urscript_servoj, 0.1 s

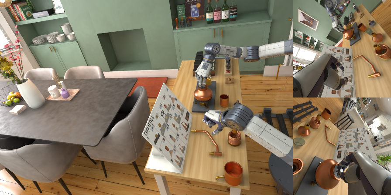R joints 67 24 -45 80 72 -79 -37, 656 -87 178, 22 -4 -98, 27 96 2, 4, tips 15 37 125, 24 55 125, 6 57 126, -10 43 56, -22 42 51. L joints 50 61 -28 98 93 -72 -48, 582 324 212, 35 0 -94, -38 91 -14, 14, tips 15 -26 124, 16 -67 126, 6 -44 74, -10 -40 66, -21 -39 59. Torso joints 564. Base. Camera 542 976 899, 36 -74 -58, -93 -29 -21
servoj([1.1609, 0.4267, -0.7866, 1.3928, 1.2567, -1.3851, -0.6535]) # right
rq_move(243) # right
set_thumb([0.015, 0.037, 0.125]) # right
set_index([0.024, 0.055, 0.125]) # right
set_middle([0.006, 0.057, 0.126]) # right
set_ring([-0.010, 0.043, 0.056]) # right
set_little([-0.022, 0.042, 0.051]) # right
servoj([0.8662, 1.0618, -0.4803, 1.7039, 1.6150, -1.2601, -0.8433]) # left
rq_move(217) # left
set_thumb([0.015, -0.026, 0.124]) # left
set_index([0.016, -0.067, 0.126]) # left
set_middle([0.006, -0.044, 0.074]) # left
set_ring([-0.010, -0.040, 0.066]) # left
set_little([-0.021, -0.039, 0.059]) # left
set_torso([0.564])
set_base([0.000, 0.000, 0.0000])

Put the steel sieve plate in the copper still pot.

rq_move(230) # right
set_thumb([0.015, 0.034, 0.125]) # right
set_index([0.024, 0.059, 0.125]) # right
set_middle([0.006, 0.060, 0.126]) # right
set_little([-0.021, 0.041, 0.052]) # right
set_index([0.016, -0.068, 0.125]) # left
set_middle([0.005, -0.045, 0.075]) # left
set_base([0.000, 0.000, -0.0002])
